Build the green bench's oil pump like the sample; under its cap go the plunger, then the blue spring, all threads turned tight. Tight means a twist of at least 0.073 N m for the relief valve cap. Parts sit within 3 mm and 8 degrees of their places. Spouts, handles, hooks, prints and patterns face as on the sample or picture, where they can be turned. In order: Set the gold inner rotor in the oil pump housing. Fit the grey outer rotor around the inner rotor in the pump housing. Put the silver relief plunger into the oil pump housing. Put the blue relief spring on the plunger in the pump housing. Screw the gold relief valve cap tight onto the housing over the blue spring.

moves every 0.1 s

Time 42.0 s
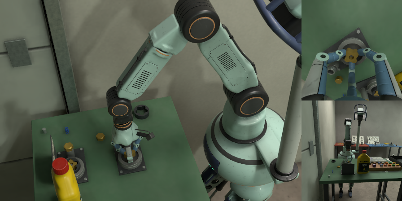C545 R476777462508600499425505434031t500476646i522513648m482511646e526647476

Rt500496500i503502500m497502500
Rt500492500i506503499m492505500
Rt500492500i506503499m492505500
Rt500496500i504502499m494503500
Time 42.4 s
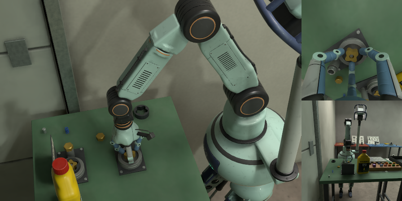C545 R476777462508600499425505434044t500469646i527516647m476515646e527647476

Ri501500499
R500498500
R500493501m498500500
R501487506499501505500t500488500i510506500m489506500
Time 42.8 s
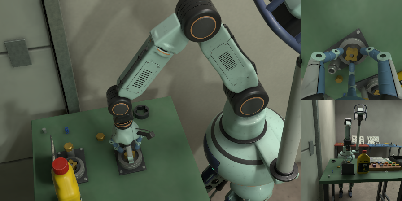C545 R476775462508600499425505434047t500468646i528516646m473516646e528646476

R504482515498502513500
R509484529498504517500
R512491545500505518500
R512498555503506514500
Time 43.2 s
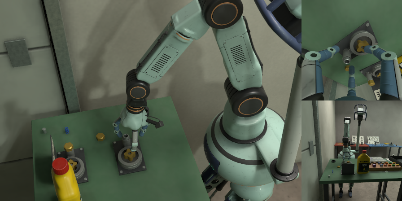C545 R478769475485599496423486438070t500456646i537522646m463521646e543639482

R512500559504507508500
R511502561505507503500
R512506561505507500500
R510512557503506494500
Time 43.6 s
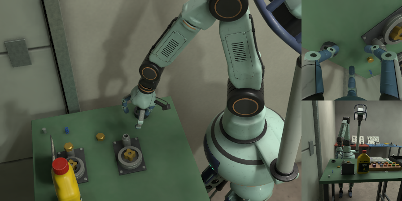C545 R482770502477597503418483445071t500456646i538522646m462521646e547638487

R508519548499505486500
R504520535497504484500
R501515520497502487500
R501507508499501492500
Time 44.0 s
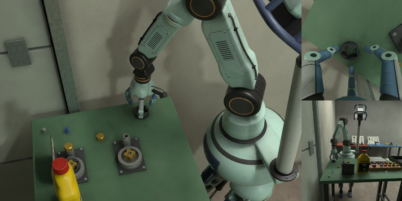C545 R485777517497600501414498450071t500456646i538522646m462522646e533643495

R501502502
hold
hold
hold
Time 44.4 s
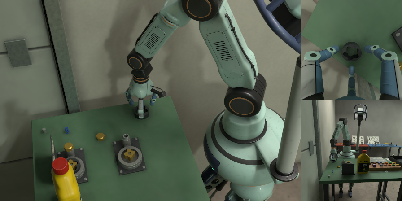C545 R485778518500600501413500450071t500456646i538522646m462522646e532644495

hold
R500503500
R499505500499500500500
R499507501
R499509501
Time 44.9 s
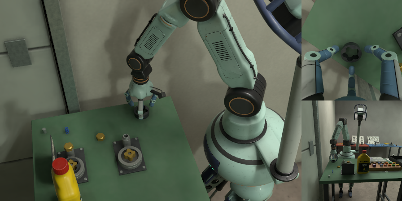C545 R485780518500600500413500450071t500456646i538522646m462522646e530645496

R499508500
R500506500
hold
R500501500
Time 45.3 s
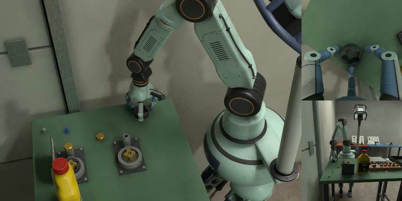C545 R485783518500600500413500450071t500456646i538522646m462522646e528646497

Rt500505500i496498500m504498500
hold
Rt500505500i496498500
Rt500505500i496498500m504498500
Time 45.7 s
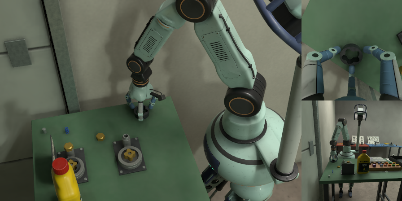C545 R485783518500600500413500450063t500461647i535520646m465520646e528646497

Rt500505500i496498500m504498500
Rt500505500i496498500m504498500
Rt500502500i496497500m501500500
Rt500502500i498498500m502498500
Rt500507498i492495498m509494498
Rt500513496i486492495m515491495
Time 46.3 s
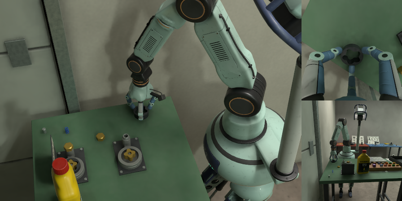C545 R485783518500600500413500450056t500465647i531518647m468519647e528646497

Rt500514495i483490494m517490494
hold
Rt500513496
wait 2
R500496500
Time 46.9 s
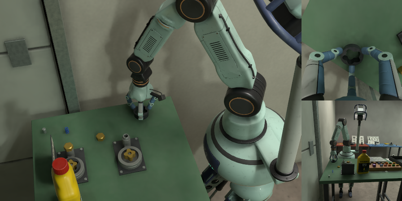C545 R485783518500600500413500450054t500466646i530518646m469518646e528646497

R499489497500499500500
R498476487500495500500
R496465474500490499500
R493461458500485498500
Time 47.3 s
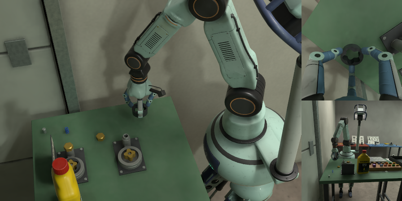C545 R483771510500600501419501441054t500466646i530518646m469518646e536642492

R490464446500480498500
R489477440500477498500
R488490438499477498500
R488500437499477497500
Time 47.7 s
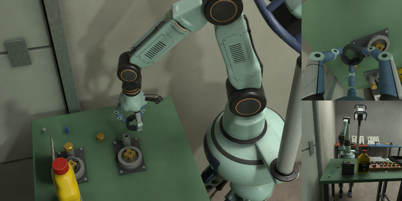C545 R479762483503600502443504418054t500466646i530518646m469518646e542639484

R489506439498477497500
R490514449498481498500
R493520462498486498500
R496518477499491499500
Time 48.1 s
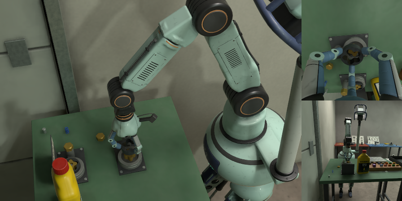C545 R476769463506600503466505406054t500466646i530518646m469518646e534643477

R498511490499496500500
R500504498
hold
R500500500
hold
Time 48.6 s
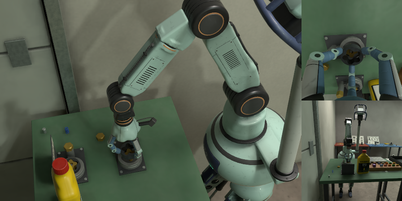C545 R476771462506600502468504405054t500466646i530518646m469518646e531644476

hold
R500502500
R500504499
R500505499
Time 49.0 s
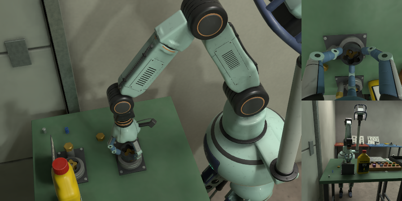C545 R476772462506600502468504405054t500466646i530518646m469518646e531645476

R500505500
R501505501
R502504501
R501504500
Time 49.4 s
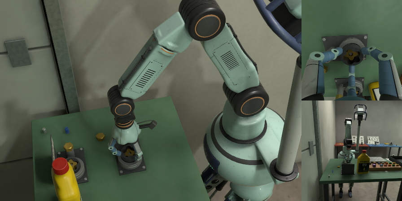C545 R476774462506600502468504405054t500466646i530518646m469518646e529645476

R500503500
R498502500
R497502499
R499502500500500501500
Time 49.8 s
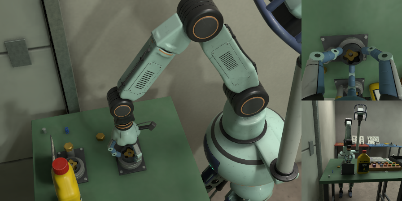C545 R476775462506600502468504405054t500466646i530517646m470518646e528646475

R501503500499500503500
R502504500499500505500
R502505500499500505500
R502503500
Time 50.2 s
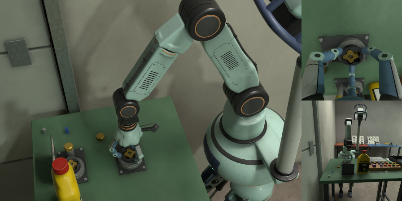C545 R476777462500600500468500405054t500466646i530518646m469518646e529645475

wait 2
Rt500509498i488493496m512492496
Rt500503499i496498499m504497499
Rt500499500i501501500m499501500
Rt500497500i503502500m498502500
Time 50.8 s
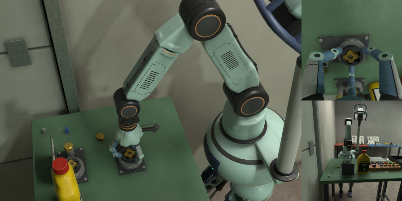C545 R477777462500600500468500405057t500464646i531518646m468518646e529645476

Rt500496500i504503500m496503500
Rt500493500i507503500m494504500
Ri507503500m495503500
Ri506503500m498501500
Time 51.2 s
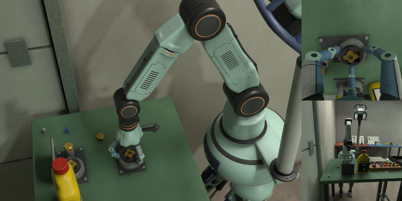C545 R477777462500600500468500405070t500458646i537521646m463522646e530645476

R500499500i502501500
R499496500
R498490501500500502500t500506500i495497500m505497500
R491476505499499508500t500512500i490494500m510494500
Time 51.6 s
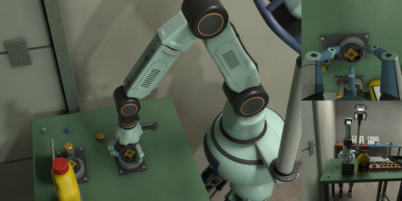C545 R475774462497600500468499405067t500460646i537521646m465521646e531644476

R481464509498499514500t500512500i490494500m510494500
R466464516497499521500t500512500i490494500m510494500
R453471521497499526500t500512500i490494500m510494500
R444482524500499522500t500510500i490495500m510494500
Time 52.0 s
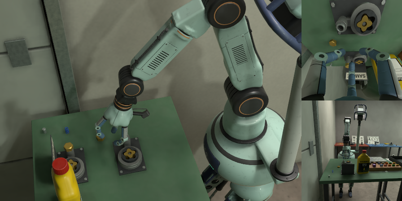C545 R458759469466594495472484405037t500475647i525514646m477514647e542639481

R440493525502500514500t500505500i491495500m504497500
R438499525503500507500t500503500i496498500m504497500
R437502525503499502500t500501500i499500500m501500500
R438507526503499500500t500505499i496498498m506497498
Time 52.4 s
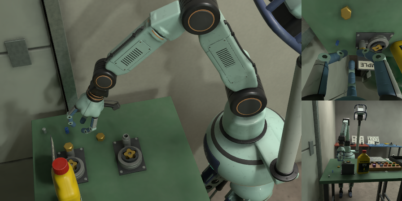C545 R430759479458591497475486404027t500480646i519511646m481511647e528645482

R437513526503500499500t500501500i499500500m501500500
R439523524503499492500t500504499i495497498m505497498
R441531523502499485500t500498501i500500501m499501501
R453529519501500483500
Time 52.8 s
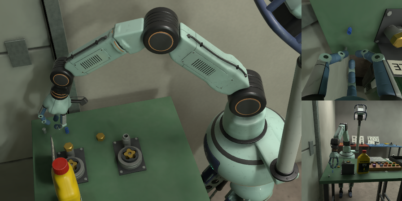C545 R405770489474596501474493404021t500482646i516510646m484509646e503665486

R468522512500500484500m498501501
R476518509500499485500t500499500
R480515507500499487500
R486511505499500490500
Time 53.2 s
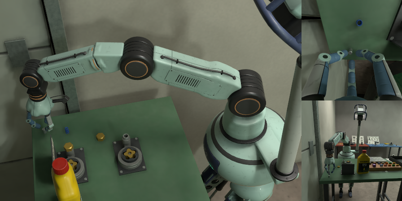C545 R396777493496600501474500404024t500480647i517510646m483510646e486693489

R493507503499500494500
R498502501500500498500
hold
hold
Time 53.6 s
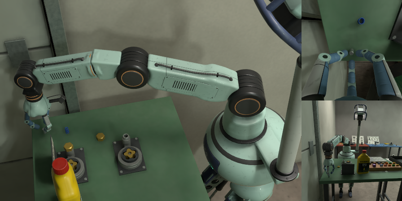C545 R395778493500600501473501404024t500480647i517510646m483510646e482703490

R500500499500500500500
R500501500
R500503500
R499506500
R499509500
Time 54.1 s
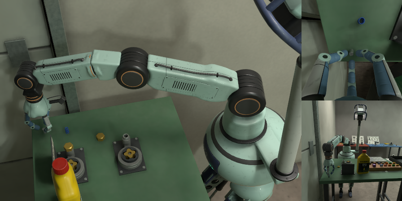C545 R395780493500600501473501404024t500480647i517510646m483510646e482704490

R500509500
R500507500
R500505500
hold
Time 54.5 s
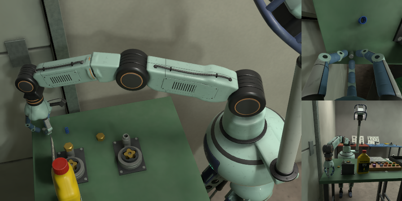C545 R395783493500600501473501404024t500480647i517510646m483510646e482705490

hold
Rt500504500i497498500m503498500
Rt500505500i496497500m504498500
Rt500505500m504498500
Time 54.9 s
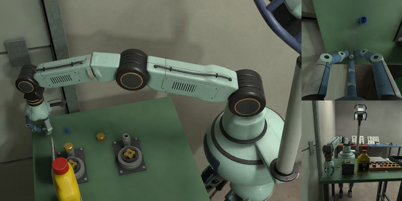C545 R395783493500600501473501404018t500484647i515508647m485509647e482705490

Rt500505500i496497500m504498500
Rt500505500i496498500m504497500
Rt500505500i496498500m504497500
Rt500501500i495498500m502499500
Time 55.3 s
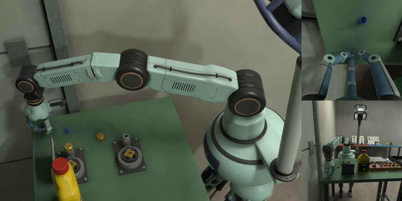C545 R395783493500600501473501404010t500488647i512507647m488507647e482705490

Rt500503498i496498497m504498497
Rt500506496i492495495m508495495
Rt500508496i491495494m510494494
hold
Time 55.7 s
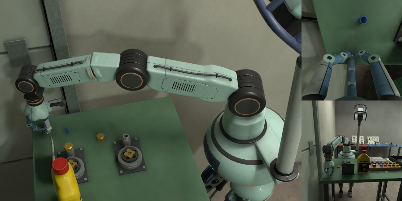C545 R395783493500600501473501404008t500489646i511506646m489506646e482705490

Rm509495495
hold
Ri491495495m510495495
hold
Rt500507496
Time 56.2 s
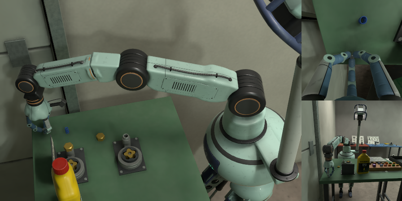C545 R395783493500600501473501404008t500489646i511506646m489507646e482705490

R500497500i490494494m510494494
R501493500t500508496
R509481498m511494494
R520469496
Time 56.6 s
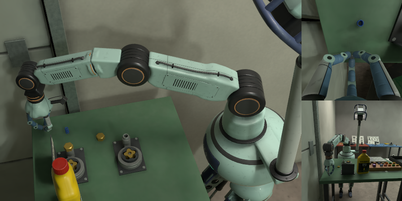C545 R398777493500600501473500404008t500489646i511506646m489506646e483700489

R535462492500500501500
R548463489500500501500
R556472488499500502500
R560486487499500502500
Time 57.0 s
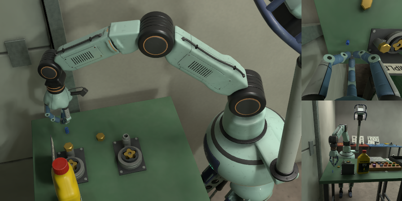C545 R419763489495600500473499404008t500489646i511506646m489506646e500669487

R561495486499500502500
R560499486499500502500
R561500486499500501500
R561500487499500501500
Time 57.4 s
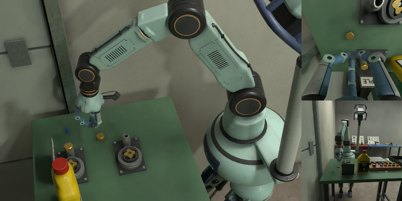C545 R445762483491600498474496404008t500489646i511506646m489506646e520650484

R560501487500500502500
R557501487500500501500
R550502489499500501500
R538504492
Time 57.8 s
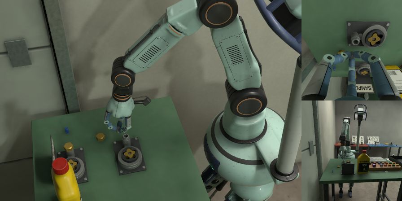C545 R468763479487599497474494404008t500489646i511506646m489506646e539641483

R524506495
R511507497
R503505499
hold
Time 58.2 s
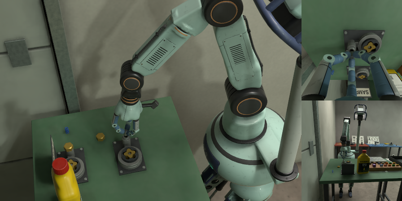C545 R473765478488599497474494404008t500489646i511506646m489506646e542639483

hold
R500502500
R499505500
R499506500500499500500
